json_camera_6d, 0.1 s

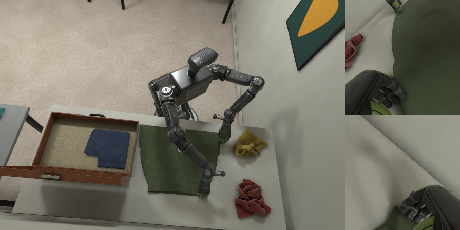R 212 515 1442, -11 44 89, -6 89 -44, 47, tips 15 16 124, 21 78 125, 4 78 125, -12 79 122, -27 80 109. L 362 171 1625, -11 43 90, 8 -89 44, 47, tips 15 -16 124, 21 -78 125, 4 -78 125, -12 -78 122, -27 -80 109. Base. Camera 1516, 10 -43 -90
{"right": {"position": [0.212, 0.515, 1.442], "rotation": [0.992, 0.107, 0.073, -0.063, 0.893, -0.445], "gripper": 0.047, "thumb": [0.015, 0.016, 0.124], "index": [0.021, 0.078, 0.125], "middle": [0.004, 0.078, 0.125], "ring": [-0.012, 0.079, 0.122], "little": [-0.027, 0.080, 0.109]}, "left": {"position": [0.362, 0.171, 1.625], "rotation": [-0.991, -0.118, -0.061, 0.079, -0.894, 0.441], "gripper": 0.047, "thumb": [0.015, -0.016, 0.124], "index": [0.021, -0.078, 0.125], "middle": [0.004, -0.078, 0.125], "ring": [-0.012, -0.078, 0.122], "little": [-0.027, -0.080, 0.109]}, "base": [0.000, 0.000, 0.000]}

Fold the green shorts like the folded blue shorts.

{"right": {"position": [0.212, 0.517, 1.445], "rotation": [0.992, 0.106, 0.073, -0.063, 0.894, -0.444], "gripper": 0.047, "thumb": [0.015, 0.016, 0.124], "index": [0.021, 0.078, 0.125], "middle": [0.004, 0.078, 0.125], "ring": [-0.012, 0.079, 0.122], "little": [-0.027, 0.081, 0.109]}, "left": {"position": [0.362, 0.172, 1.627], "rotation": [-0.991, -0.118, -0.062, 0.078, -0.894, 0.441], "gripper": 0.046, "thumb": [0.015, -0.016, 0.124], "index": [0.021, -0.078, 0.125], "middle": [0.004, -0.078, 0.125], "ring": [-0.012, -0.078, 0.122], "little": [-0.027, -0.081, 0.109]}, "base": [0.000, 0.000, 0.000]}
